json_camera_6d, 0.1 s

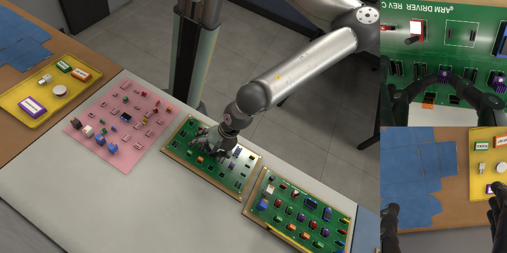R -668 -461 658, -13 53 84, 82 54 -21, 126, tips 0 -75 145, 23 74 147, 0 74 147, -23 74 147. L 80 86 775, -19 50 85, 83 54 -13, 12, tips 0 16 144, 23 -81 144, 0 -14 146, -23 -79 145. Base. Camera 728, 13 -53 -84
{"right": {"position": [-0.668, -0.461, 0.658], "rotation": [0.563, -0.656, 0.504, 0.816, 0.537, -0.212], "gripper": 0.126, "thumb": [0.000, -0.075, 0.145], "index": [0.023, 0.074, 0.147], "middle": [0.000, 0.074, 0.147], "ring": [-0.023, 0.074, 0.147]}, "left": {"position": [0.080, 0.086, 0.775], "rotation": [0.517, -0.682, 0.517, 0.834, 0.538, -0.125], "gripper": 0.012, "thumb": [0.000, 0.016, 0.144], "index": [0.023, -0.081, 0.144], "middle": [0.000, -0.014, 0.146], "ring": [-0.023, -0.079, 0.145]}, "base": [0.000, 0.000, 0.000]}

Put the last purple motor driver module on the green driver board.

{"right": {"position": [-0.667, -0.461, 0.659], "rotation": [0.563, -0.656, 0.503, 0.816, 0.537, -0.213], "gripper": 0.126, "thumb": [0.000, -0.075, 0.145], "index": [0.023, 0.074, 0.147], "middle": [0.000, 0.074, 0.147], "ring": [-0.023, 0.074, 0.147]}, "left": {"position": [0.081, 0.080, 0.767], "rotation": [0.517, -0.682, 0.517, 0.834, 0.538, -0.125], "gripper": 0.018, "thumb": [0.000, 0.018, 0.144], "index": [0.023, -0.084, 0.143], "middle": [0.000, -0.016, 0.146], "ring": [-0.023, -0.082, 0.143]}, "base": [0.000, 0.000, 0.000]}
